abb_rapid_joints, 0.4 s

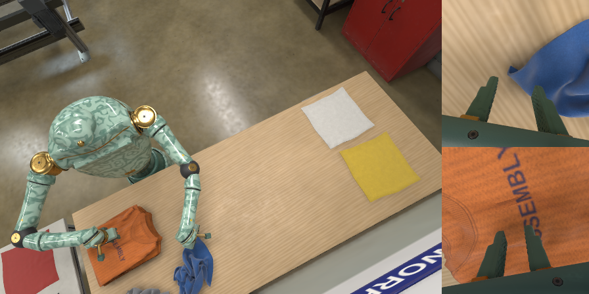R joints 88 42 -87 111 115 -108 104, 452 -171 926, 1 0 -100, -1 -100 0, 25. L joints 74 18 -62 56 98 -114 119, 614 184 867, 0 1 -100, 76 -65 -1, 46. Torso joints 308. Base. Camera 752 396 2189, -36 8 -93, 44 89 -9
T_ROB_R: MoveAbsJ [87.9,42.1,-86.8,111.3,115.4,-108.4,104.2], vmax, fine, tool0;
T_ROB_R: g_MoveTo 24.7;
T_ROB_L: MoveAbsJ [74.5,18.0,-62.3,56.4,97.5,-113.9,119.3], vmax, fine, tool0;
T_ROB_L: g_MoveTo 45.8;
Set_torso [307.9];
Set_base [0.0,0.0,0.0];

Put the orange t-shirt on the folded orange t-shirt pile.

T_ROB_R: MoveAbsJ [91.1,36.3,-89.9,117.5,117.1,-108.3,116.3], vmax, fine, tool0;
Set_base [0.1,-0.2,0.0];
